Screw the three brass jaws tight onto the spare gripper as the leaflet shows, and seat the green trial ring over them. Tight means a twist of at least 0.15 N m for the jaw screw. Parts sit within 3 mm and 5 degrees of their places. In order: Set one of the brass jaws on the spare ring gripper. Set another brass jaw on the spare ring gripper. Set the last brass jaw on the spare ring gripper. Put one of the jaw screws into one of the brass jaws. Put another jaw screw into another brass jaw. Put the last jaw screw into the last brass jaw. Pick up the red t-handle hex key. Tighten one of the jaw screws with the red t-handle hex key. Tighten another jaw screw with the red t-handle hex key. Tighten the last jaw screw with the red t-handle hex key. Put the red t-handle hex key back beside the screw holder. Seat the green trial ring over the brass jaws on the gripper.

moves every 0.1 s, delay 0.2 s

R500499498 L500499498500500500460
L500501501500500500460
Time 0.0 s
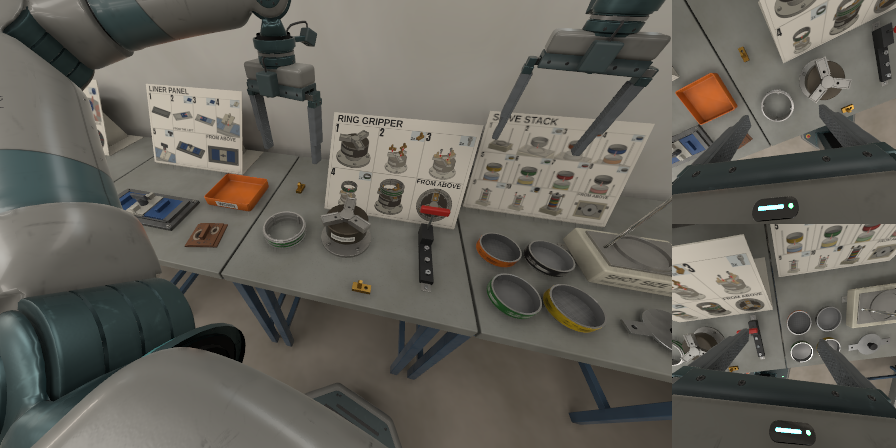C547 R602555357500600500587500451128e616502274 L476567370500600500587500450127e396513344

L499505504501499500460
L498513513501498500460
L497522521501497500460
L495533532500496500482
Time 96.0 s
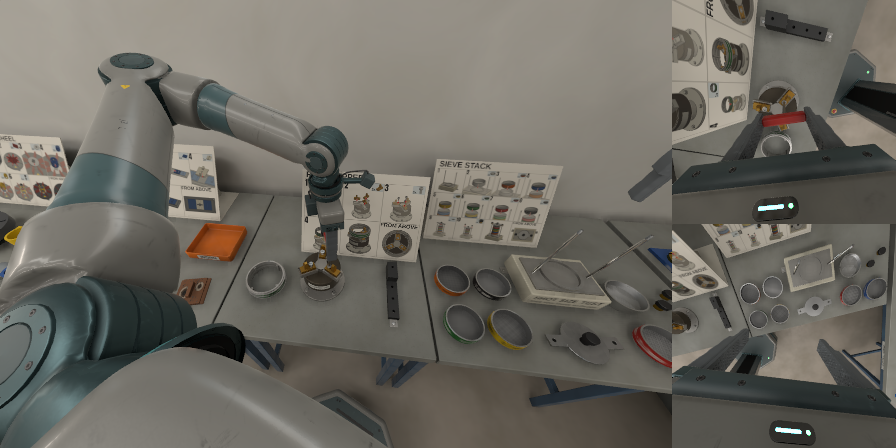C547 R631555307500600500587500451128e648503224 L496617341500600500540500409074e416531361

L499499499500427499500e500496499
L499499499500428499500
L499499498499428500500
L500499498499427500500e503496500
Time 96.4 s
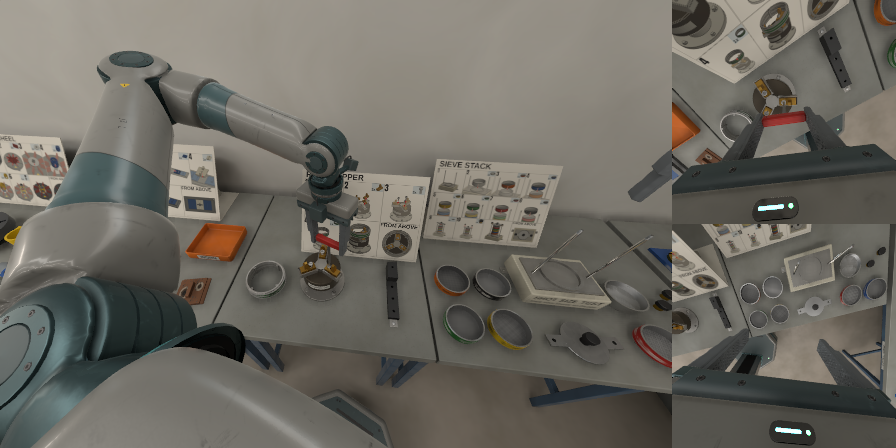C547 R631555307500600500587500451128e648503224 L496617341500600500597500477074e416530361

L500499499500427500500
L500499499500427500500
L500502499500440499500
L500506499500461499500
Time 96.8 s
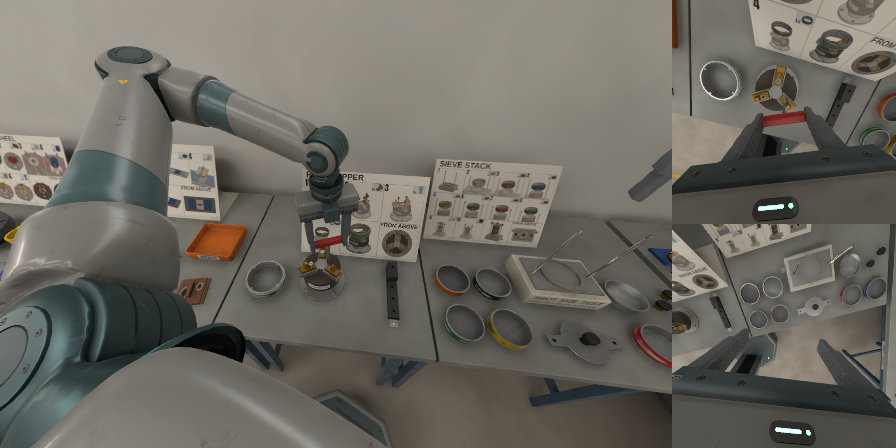C547 R631555307500600500587500451128e648503224 L496617341500600500588501547074e416529361

L499507499501493500500
L499506499501526500500e502503502
L499506499500551500500e503502501
L499506500500564500500
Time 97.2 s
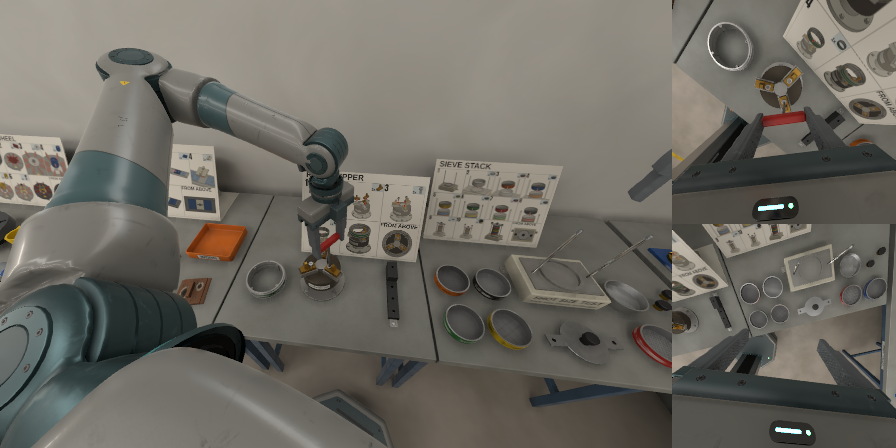C547 R631555307500600500587500451128e648504225 L497618341500600500580500560074e417530361

L499506500500568500500
L499506500500570500500
L499506500500570500500e500507502
L499506500500570500500e502503501
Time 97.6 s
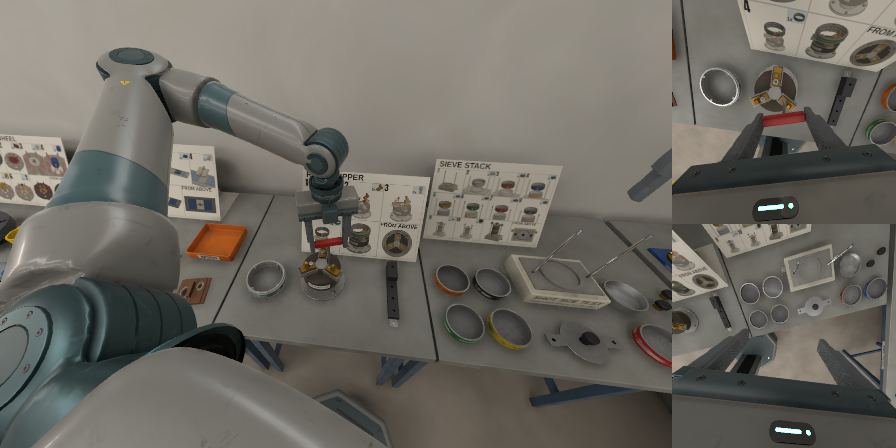C547 R631555307500600500587500451128e648503225 L496618341500600500600500499074e417530361

L500506500500570499500
L500506500500571499500
L500506500500571499500
L500506500500571499500e500505501
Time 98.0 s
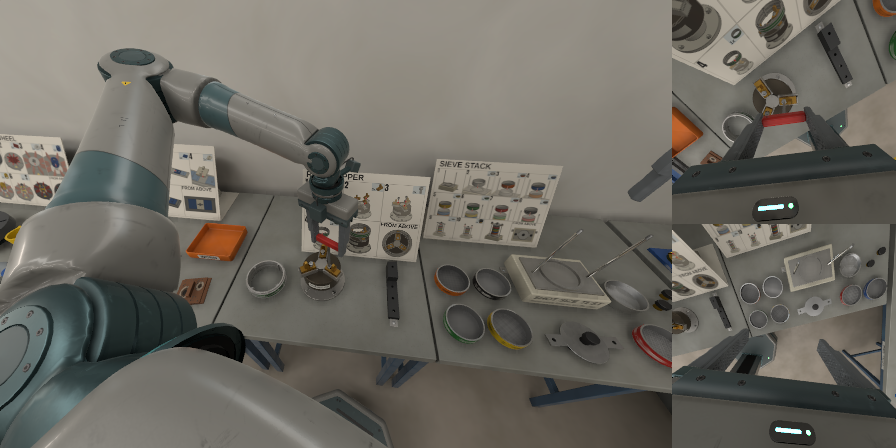C547 R631555307500600500587500451128e648503225 L496618341499600500563501423074e417530361

L501506500500570498500
L501506500500570498500
L501506499500570499500
L500506499500571499500e499506501
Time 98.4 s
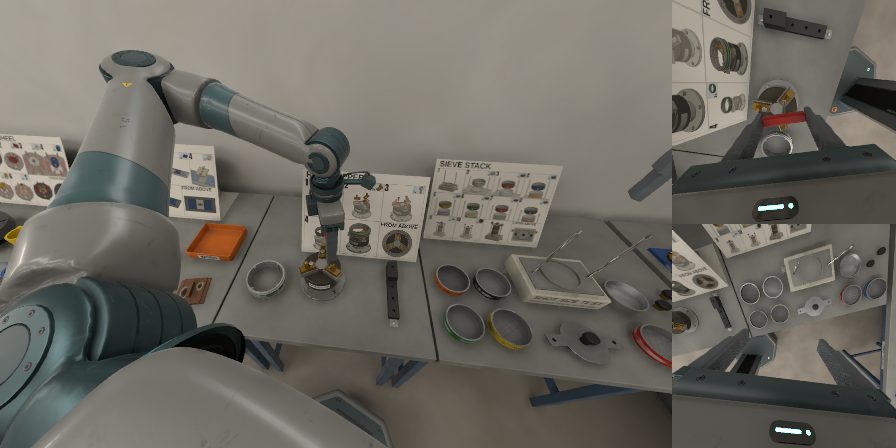C547 R631555307500600500587500451128e648503225 L496618341499600500501500400074e417531362

L500506499500571499500e500505501
L500506499499571499500e498506501
L501506499499570499500e500505501
L500502499500570499500
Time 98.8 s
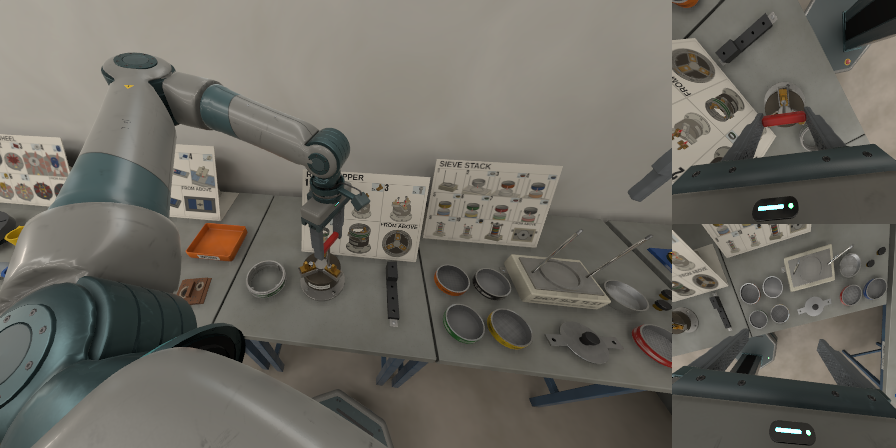C547 R631555307500600500587500451128e648503225 L496619341499600500423500436074e417532362

L500501499500570499500
L500501499500570499500
L500501499500570499500e501503500
L501501499500570499500
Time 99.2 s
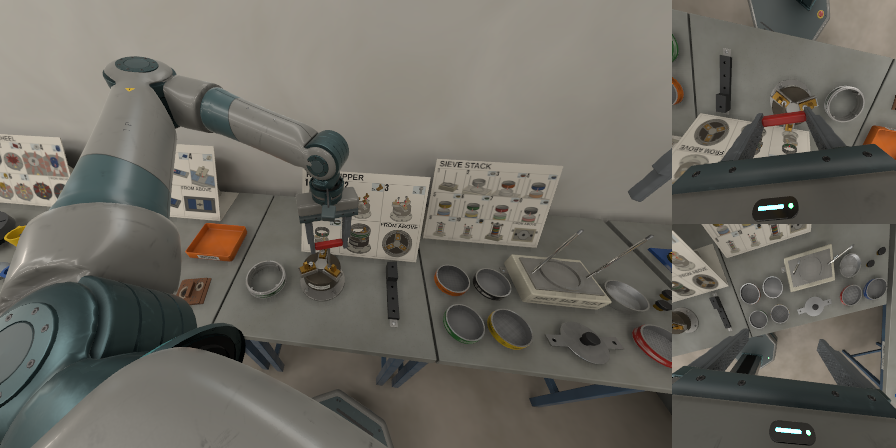C547 R631555307500600500587500451128e648503225 L496619341499600500400499508074e416533362

L501501499500559499500
L501501499500538499500
hold
hold
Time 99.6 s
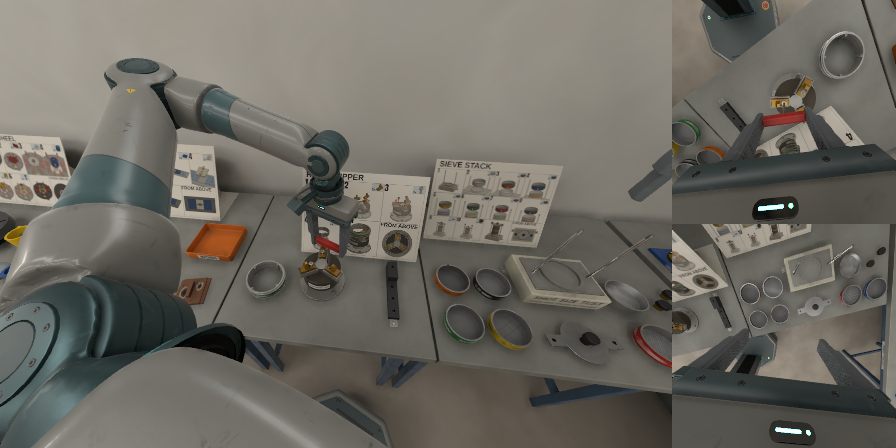C547 R631555307500600500587500451128e648503224 L496619341499600499421500562074e417534362

hold
hold
L500497498501497499500
L500493498501492499500
L500490498501489499500
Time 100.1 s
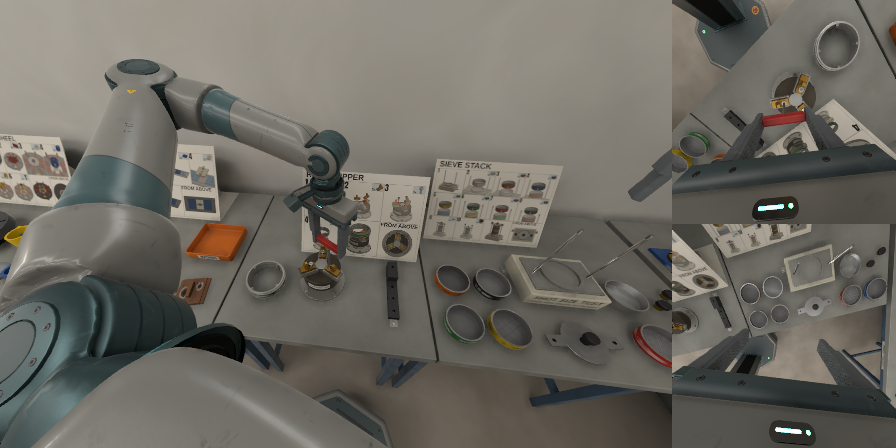C547 R631555307500600500587500451128e648503224 L496619341499600499423500564074e417534362

L500487498500487499500
L499489498500479499500
L498492499500467500500e499494499
L497492500500453500500e500492498
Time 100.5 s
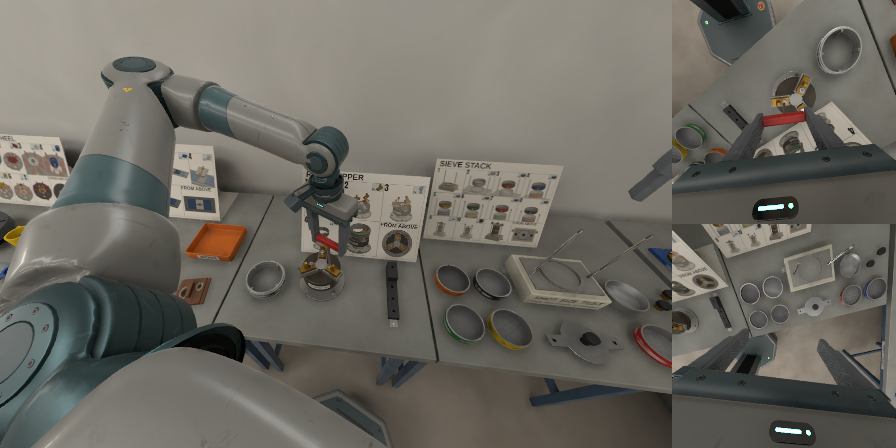C547 R630555307500600500587500451128e648503224 L496617341500600500416500554074e415532361

L496492500500442500500e499491497
L494492500500435500500e495494497
L493493499500432500500e494496497
L492494500500430500500e493496497
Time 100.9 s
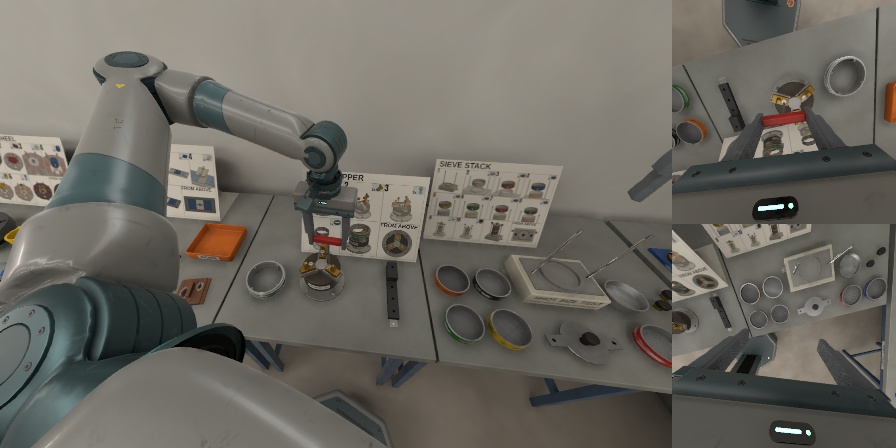C547 R631555307500600500587500451128e648503224 L496614341500600500400500504074e414530360

L491495500500429500500e492495496
L490496501499429500500e491495495
L490497500499429500500e491496495
L490497500500430500500e491498496
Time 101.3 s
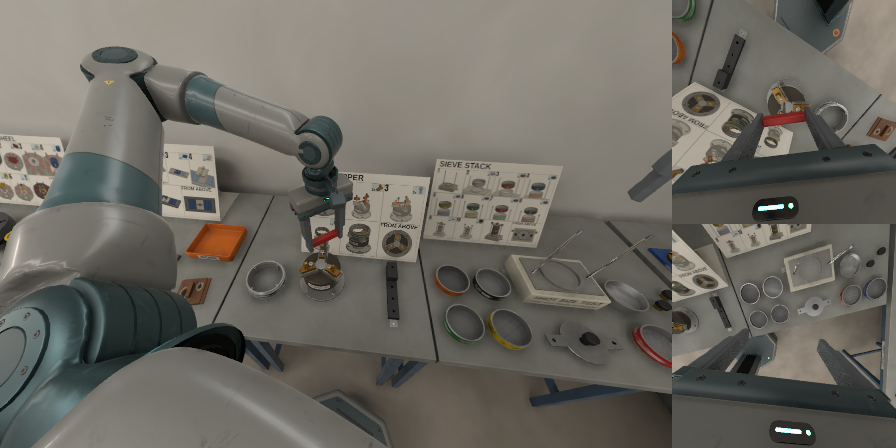C547 R631555307500600500587500451128e648503224 L493613341500600500426500432074e411528358

L490498500500430500500e492498496
L490498500500429500500e491499496
L490499500500429500500e491499496
L490500500500429500500e491500496
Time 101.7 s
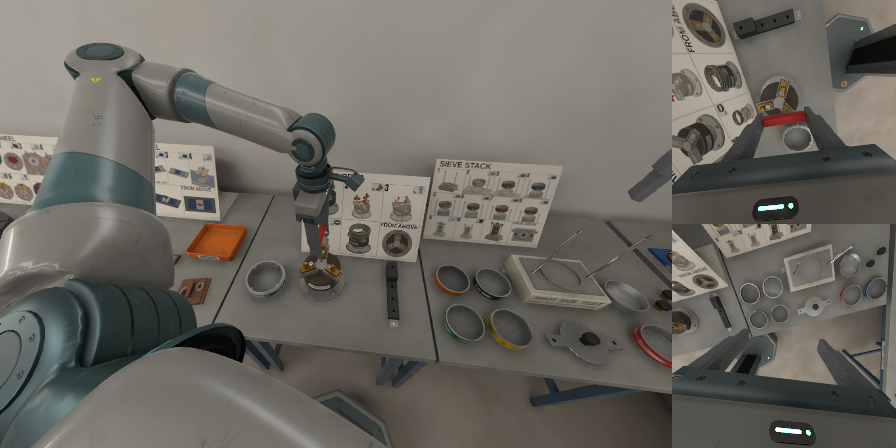C547 R631555307500600500587500451128e648503224 L490612342500600500497500400074e408528357

L490500500500429500500e491500496
L490501500500429500500e491499496
L490501500500429500500e491499496
L490502500500430500500e492500496
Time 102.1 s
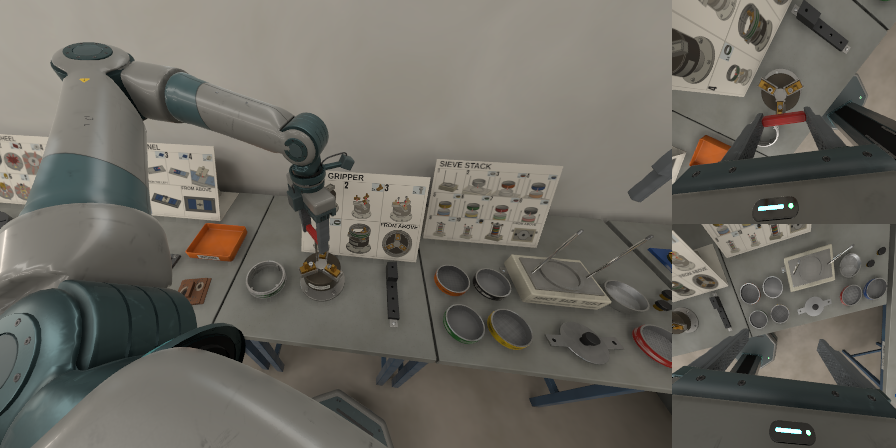C547 R631555307500600500587500451128e648503224 L486612342500600500576500436074e404527355

L491502500500432500500e492502497
L493503500500440500500e493502498
L495503500500449499500e496502498
L496503500500461499500e498501498
